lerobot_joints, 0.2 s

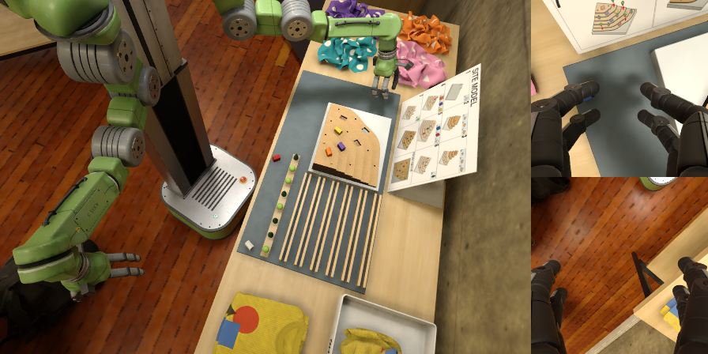R joints 62 -21 91 47 109 160 -10, 268 -549 222, 0 0 -100, 54 84 0, 126, tips 18 -74 147, 18 74 147, -18 74 147, -18 -74 147. L joints 38 16 57 16 40 -89 73, 580 507 94, 34 -3 -94, -6 -100 1, 45, tips 19 30 147, 18 -30 147, -18 -31 147, -18 31 147. Torso joints 783. Base. Camera 638 -431 1028, -23 36 -90, 83 55 1
{"right_j1.pos": 62.0, "right_j2.pos": -21.2, "right_j3.pos": 90.8, "right_j4.pos": 47.4, "right_j5.pos": 109.4, "right_j6.pos": 160.0, "right_j7.pos": -10.2, "right_grip.pos": 100, "right_thumb_x.pos": 18.4, "right_thumb_y.pos": -73.8, "right_thumb_z.pos": 146.7, "right_index_x.pos": 18.4, "right_index_y.pos": 73.6, "right_index_z.pos": 146.7, "right_middle_x.pos": -18.4, "right_middle_y.pos": 73.6, "right_middle_z.pos": 146.7, "right_ring_x.pos": -18.4, "right_ring_y.pos": -73.6, "right_ring_z.pos": 146.7, "left_j1.pos": 37.5, "left_j2.pos": 16.0, "left_j3.pos": 56.8, "left_j4.pos": 16.3, "left_j5.pos": 40.1, "left_j6.pos": -88.9, "left_j7.pos": 73.2, "left_grip.pos": 35, "left_thumb_x.pos": 18.5, "left_thumb_y.pos": 30.5, "left_thumb_z.pos": 146.5, "left_index_x.pos": 18.4, "left_index_y.pos": -30.2, "left_index_z.pos": 146.8, "left_middle_x.pos": -18.4, "left_middle_y.pos": -30.6, "left_middle_z.pos": 146.6, "left_ring_x.pos": -18.4, "left_ring_y.pos": 30.7, "left_ring_z.pos": 146.6, "t1.pos": 783.2, "forward.pos": 0.0, "left.pos": 0.0, "turn_left.pos": 0.0}

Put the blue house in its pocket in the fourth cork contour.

{"right_j1.pos": 62.0, "right_j2.pos": -21.2, "right_j3.pos": 90.8, "right_j4.pos": 47.4, "right_j5.pos": 109.4, "right_j6.pos": 159.9, "right_j7.pos": -10.2, "right_grip.pos": 100, "right_thumb_x.pos": 18.4, "right_thumb_y.pos": -73.8, "right_thumb_z.pos": 146.7, "right_index_x.pos": 18.4, "right_index_y.pos": 73.6, "right_index_z.pos": 146.7, "right_middle_x.pos": -18.4, "right_middle_y.pos": 73.6, "right_middle_z.pos": 146.7, "right_ring_x.pos": -18.4, "right_ring_y.pos": -73.6, "right_ring_z.pos": 146.7, "left_j1.pos": 38.1, "left_j2.pos": 24.3, "left_j3.pos": 47.0, "left_j4.pos": 13.5, "left_j5.pos": 31.1, "left_j6.pos": -78.2, "left_j7.pos": 86.0, "left_grip.pos": 36, "left_thumb_x.pos": 18.5, "left_thumb_y.pos": 30.9, "left_thumb_z.pos": 147.3, "left_index_x.pos": 18.4, "left_index_y.pos": -30.3, "left_index_z.pos": 146.7, "left_middle_x.pos": -18.4, "left_middle_y.pos": -30.8, "left_middle_z.pos": 146.4, "left_ring_x.pos": -18.4, "left_ring_y.pos": 30.7, "left_ring_z.pos": 146.0, "t1.pos": 783.2, "forward.pos": 0.0, "left.pos": 0.0, "turn_left.pos": 0.0}
